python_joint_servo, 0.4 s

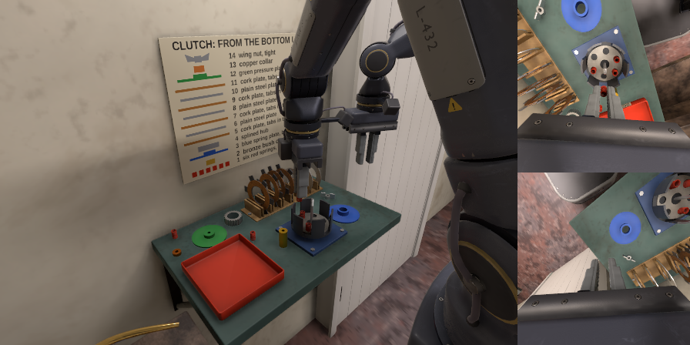R joints -32 38 -7 96 -17 57 59, 446 -32 133, 0 0 -100, 37 93 0, 15. L joints -19 27 -12 107 -19 51 89, 432 172 116, 0 0 -100, -93 37 0, 10. Torso joints 470. Base. Camera 19 495 408, 79 -43 -43, -49 -87 -4
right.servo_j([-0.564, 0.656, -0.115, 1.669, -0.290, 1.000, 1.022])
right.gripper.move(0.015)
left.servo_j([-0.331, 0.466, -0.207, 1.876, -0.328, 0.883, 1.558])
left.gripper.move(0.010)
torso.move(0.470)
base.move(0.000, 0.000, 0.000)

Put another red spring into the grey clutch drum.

right.servo_j([-0.564, 0.656, -0.115, 1.670, -0.290, 0.999, 1.022])
left.servo_j([-0.303, 0.572, -0.224, 1.921, -0.341, 0.724, 1.574])
left.gripper.move(0.000)
